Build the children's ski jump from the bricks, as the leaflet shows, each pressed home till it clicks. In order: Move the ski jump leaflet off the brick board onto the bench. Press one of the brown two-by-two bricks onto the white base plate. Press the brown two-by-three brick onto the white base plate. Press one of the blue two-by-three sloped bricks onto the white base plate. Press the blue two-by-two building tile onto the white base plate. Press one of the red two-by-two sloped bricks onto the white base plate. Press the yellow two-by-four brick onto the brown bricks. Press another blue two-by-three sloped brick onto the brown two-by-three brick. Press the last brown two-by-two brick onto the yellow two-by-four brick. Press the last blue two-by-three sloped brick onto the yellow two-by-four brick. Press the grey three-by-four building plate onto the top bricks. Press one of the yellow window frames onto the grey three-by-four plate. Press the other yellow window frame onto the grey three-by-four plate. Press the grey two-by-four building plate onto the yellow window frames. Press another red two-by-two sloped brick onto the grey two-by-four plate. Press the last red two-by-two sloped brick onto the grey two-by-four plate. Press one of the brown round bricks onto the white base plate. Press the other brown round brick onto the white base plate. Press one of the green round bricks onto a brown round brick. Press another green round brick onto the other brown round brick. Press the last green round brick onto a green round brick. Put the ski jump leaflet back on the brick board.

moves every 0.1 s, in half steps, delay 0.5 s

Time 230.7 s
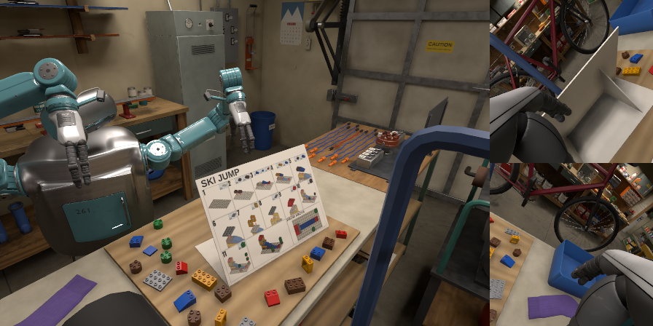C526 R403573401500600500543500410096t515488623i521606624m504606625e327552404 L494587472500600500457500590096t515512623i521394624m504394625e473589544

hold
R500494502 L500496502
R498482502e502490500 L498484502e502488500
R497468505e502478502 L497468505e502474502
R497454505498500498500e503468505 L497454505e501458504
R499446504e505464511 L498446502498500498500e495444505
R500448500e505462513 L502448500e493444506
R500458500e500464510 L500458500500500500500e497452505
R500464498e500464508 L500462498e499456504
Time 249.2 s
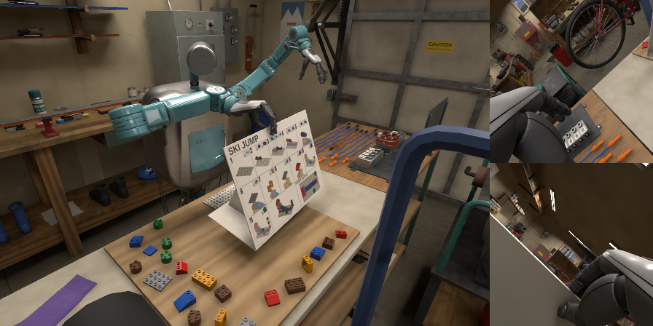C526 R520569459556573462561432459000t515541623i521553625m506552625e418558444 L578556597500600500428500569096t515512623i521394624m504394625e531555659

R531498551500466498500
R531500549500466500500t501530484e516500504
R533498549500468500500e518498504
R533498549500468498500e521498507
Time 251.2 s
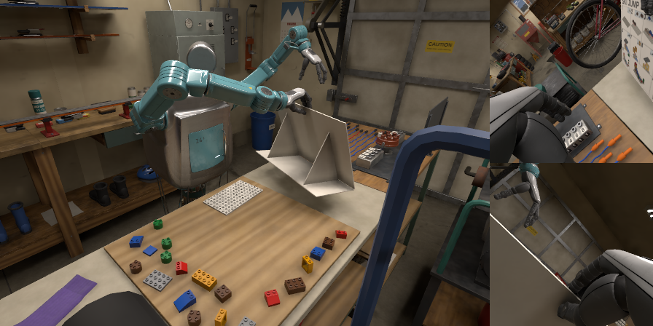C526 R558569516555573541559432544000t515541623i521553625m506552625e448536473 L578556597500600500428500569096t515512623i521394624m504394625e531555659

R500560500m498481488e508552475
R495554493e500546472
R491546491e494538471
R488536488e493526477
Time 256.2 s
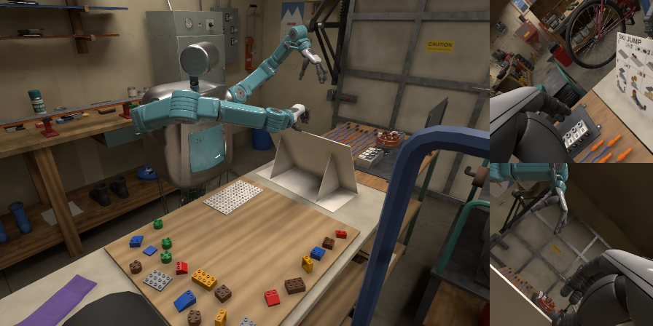C526 R555584516547573549551431552022t515528625i524565626m506566625e453554465 L578556598500600500428500569096t515512623i521394624m504394625e531555659

hold
hold
hold
hold
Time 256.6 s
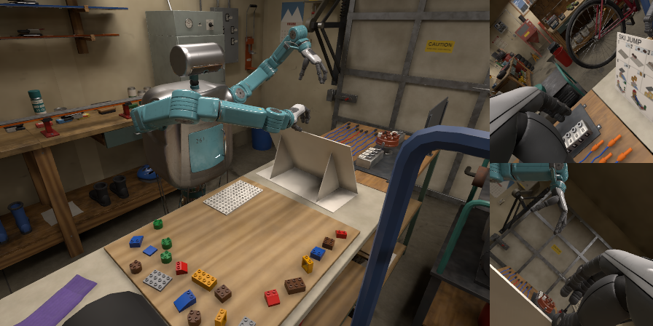C526 R555584516547573549551431552022t515528625i524565626m506566625e453554465 L578556598500600500428500569096t515512623i521394624m504394625e531555659

hold
hold
R488510486495508504500t500499500i500501500
R474522470493518508500t500494500i500506500m500506501
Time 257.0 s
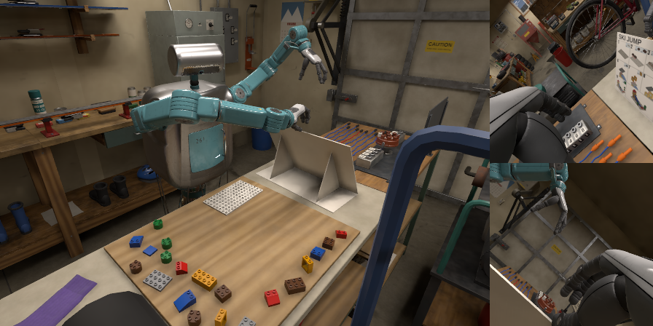C526 R555584516547573549551431552022t515528625i524565626m506566625e453554465 L578556598500600500428500569096t515512623i521394624m504394625e531555659

R459530459492526509500t500489500i500511500m500511501
R452536452491532511500m500510500
R450540448489534514500
R451542447491534515500
R451540447492536516500
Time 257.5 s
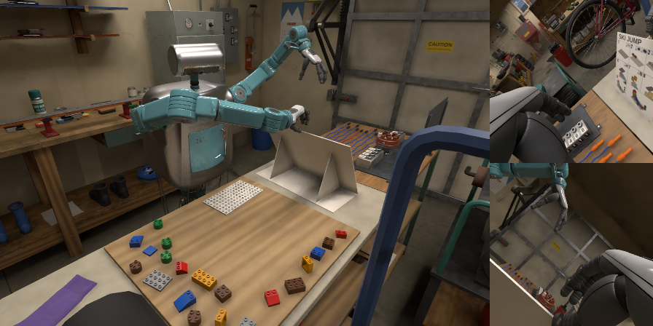C526 R551588511549576543557435550029t515525625i524569626m506569626e450552462 L578556598500600500428500569096t515512623i521394624m504394625e531555659

R451540447492536516500
R451542447494536517500
R452542445494536517500
R452542445497536517500
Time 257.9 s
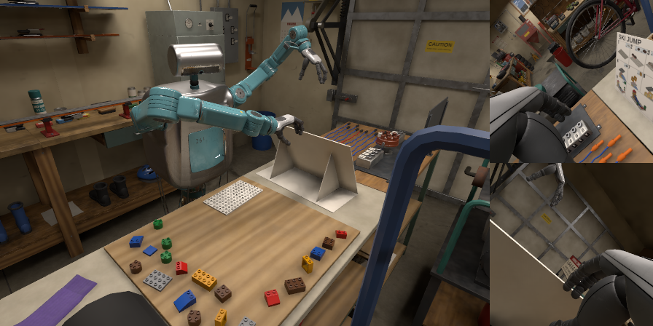C526 R542595501550582527572443539044t515517625i524576626m506576625e437550455 L578556598500600500428500569096t515512623i521394624m504394625e531555659

R452542445497534517500
R452542445499534518500
R453540443499536518500
R453542443500536519500e479496496
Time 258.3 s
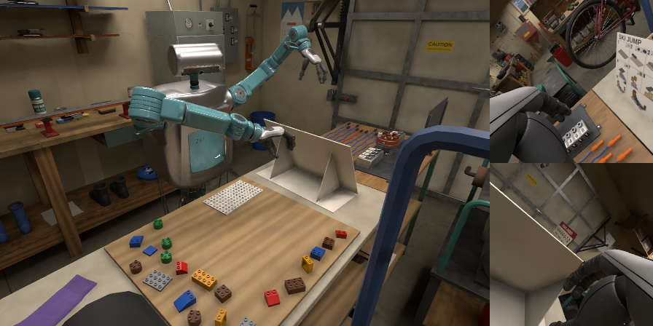C526 R531604489545589511587454520044t515517625i524576626m506577625e427549451 L578556598500600500428500569096t515512623i521394624m504394625e531555659

R454542444501536517500e483498497
R454540444501536517500e480512490
R453542443503536518500e478522487
R453542443506534518500e477534484
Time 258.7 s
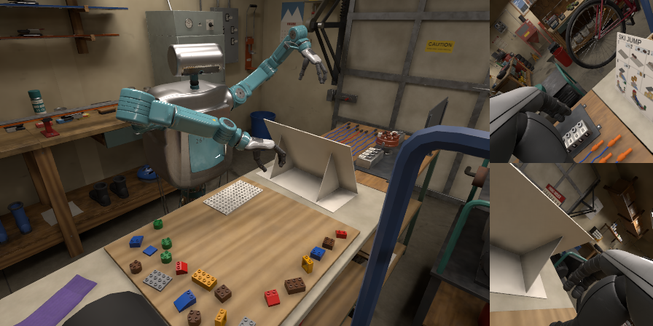C526 R521613477535594499594465497044t515517625i524576626m506577625e420549448 L578556598500600500428500569096t515512623i521394624m504394625e531555659

R453542443507534516500e478530487
R454542441507536516500e479530488
R454544441507536516500e479534488
R454540444508534514500e480530490
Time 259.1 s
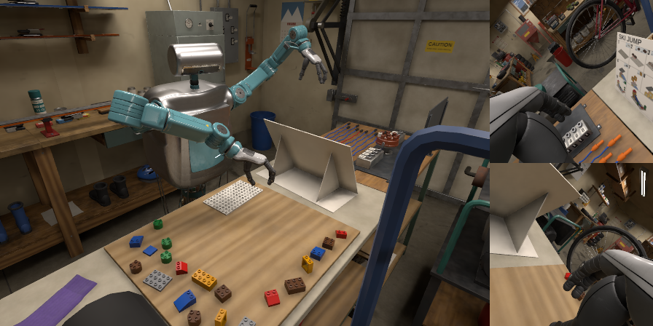C526 R510622464522597494593478471044t515517625i524576626m506577625e415552446 L578556598500600500428500569096t515512623i521394624m504394625e531555659

R457538448509532512500
R466530456508526510500
R473524467505520508500
R484512481501512505500
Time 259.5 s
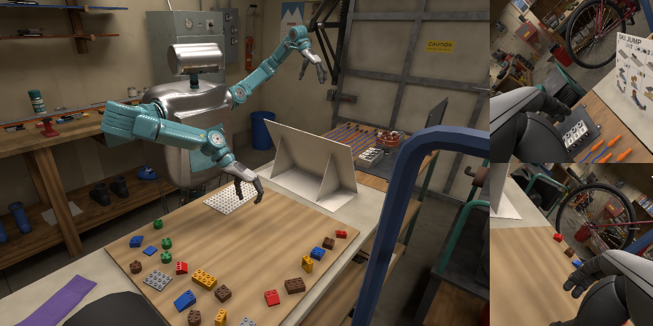C526 R498633451507600496583492445044t515517625i524576626m506577625e410559443 L578556598500600500428500569096t515512623i521394624m504394625e531555659

R494504494501504503500
hold
R502500501
hold
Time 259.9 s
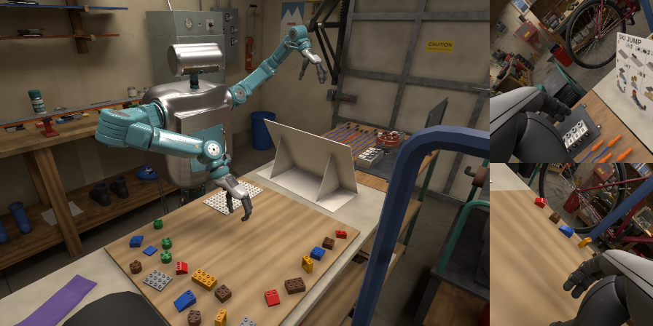C526 R491638442500600500572500431044t515517625i524576626m506577625e407562442 L578556598500600500428500569096t515512623i521394624m504394625e531555659

B502498505
B506494518
B512488536
B518483550
B521481557
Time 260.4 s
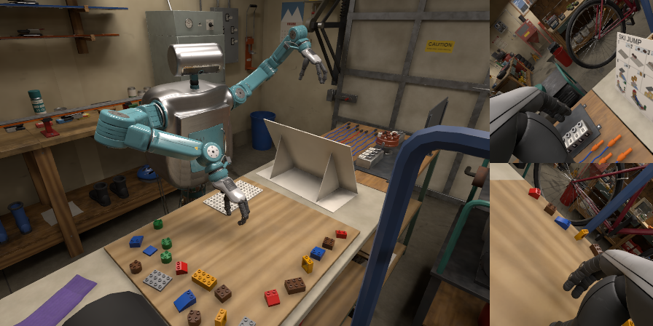C526 R491639442500600500572500430044t515517625i524576626m506577625e407563442 L578556598500600500428500569096t515512623i521394624m504394625e531555659

B520481557
B517483550
B512488536
B506494518
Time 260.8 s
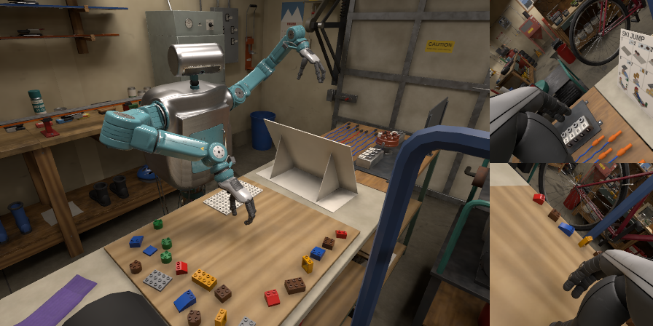C526 R503638442500600500578500438044t515517625i524576626m506577625e420563433 L575556605500600499421501562096t515512623i521394624m504394625e522555662

hold
hold
hold
hold
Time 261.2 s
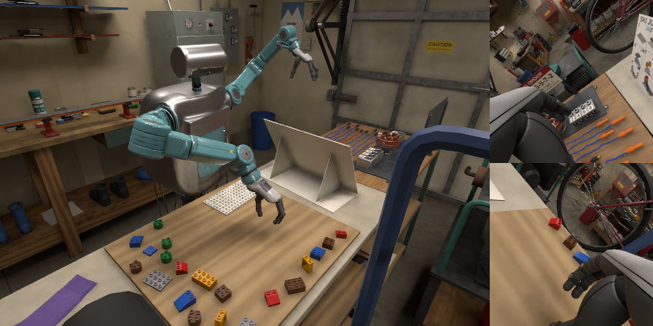C526 R522639443499600500586501449044t515517625i524576626m506577625e442563422 L570556615500600500413501550096t515512623i521394624m504394625e508555664

hold
hold
R523494489
R550488477
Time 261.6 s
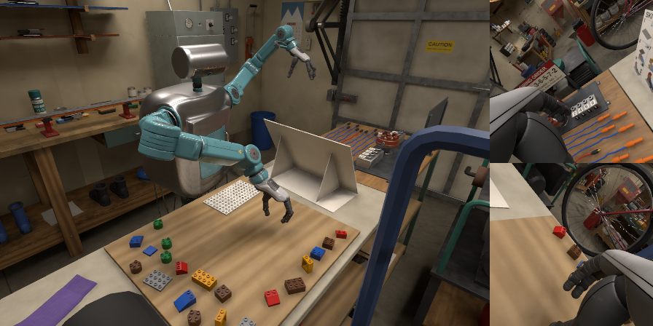C526 R524638444500600500587500451044t515517625i524576626m506577625e443563422 L569556616500600500412501548096t515512623i521394624m504394625e507555664

R571484467
R581482463e552494522
R588480459e559494529
R593482458
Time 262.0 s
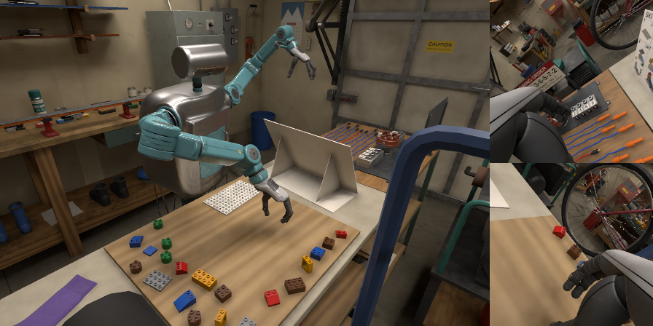C526 R524639443500600500587500451044t515517625i524576626m506577625e444563422 L569556616500600500412500548096t515512623i521394624m504394625e507555664

R593484458
R588488459499502499500
R577500465
R561510471
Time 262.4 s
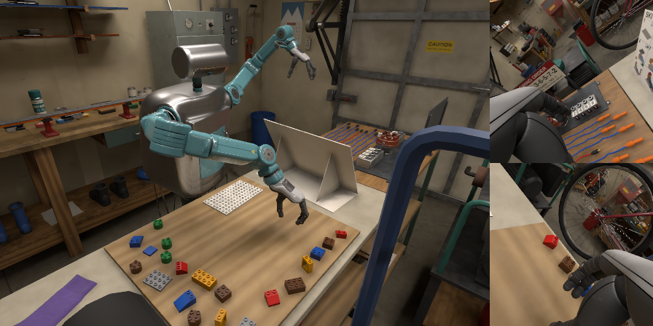C526 R540635436499600500587501451044t515517625i524576626m506577625e455562427 L569556616500600500412500548096t515512623i521394624m504394625e507555664

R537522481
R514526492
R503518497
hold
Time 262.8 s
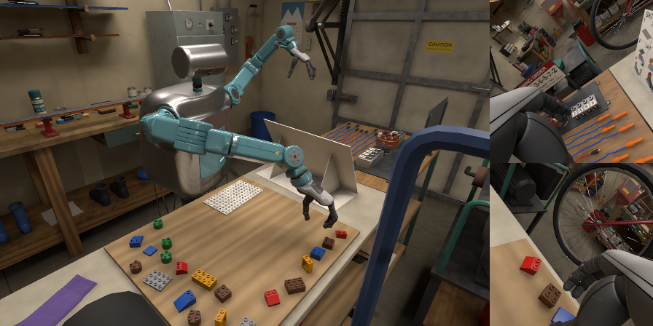C526 R559632428499600500587501450044t515517625i524576626m506577625e468567435 L569556616500600500412500548096t515512623i521394624m504394625e507555664

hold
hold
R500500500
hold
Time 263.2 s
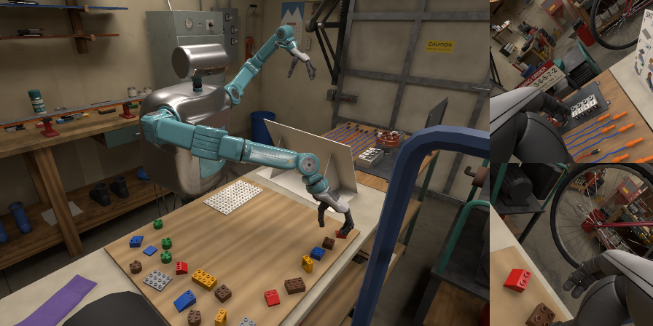C526 R565636424499600500587501450044t515517625i524576626m506577625e473572438 L569556616500600500412500548096t515512623i521394624m504394625e507555664

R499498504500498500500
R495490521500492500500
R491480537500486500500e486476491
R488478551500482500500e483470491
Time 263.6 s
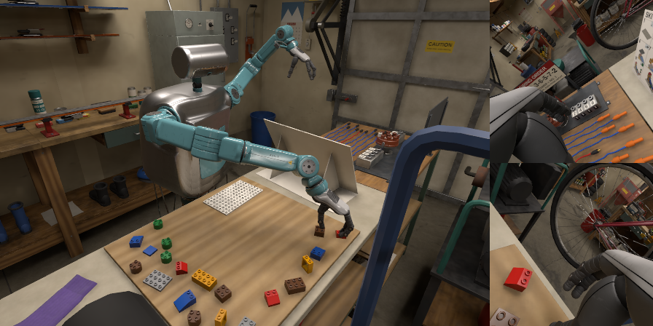C526 R565637424500600500587500450044t515517625i524576626m506577625e473572438 L569556616500600500412500548096t515512623i521394624m504394625e507555664

R486482558500482500500e485472493
R488498551500484500500
R491512537500486500500
R494522520
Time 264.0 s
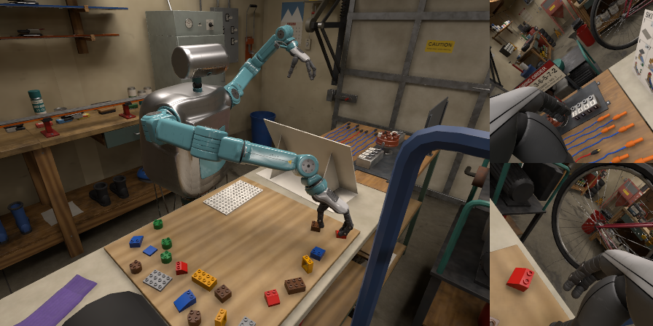C526 R565635427500600500589500454044t515517625i524576626m506577625e472570437 L569556616500600500412500548096t515512623i521394624m504394625e507555664

R498522507
R500514500
R500506500
hold
